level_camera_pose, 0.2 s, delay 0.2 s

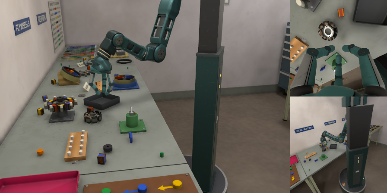R -200 406 1199, -1 100 0, 89 1 46, 25, tips 0 -21 152, 18 10 152, -18 10 152. Base. Camera 1321, -1 34 94, 100 2 0
R450602550499600500589501546025t500500500i500500500m500500500 B500500500

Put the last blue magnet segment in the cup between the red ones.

R450602550499600500588501547025 B556507646
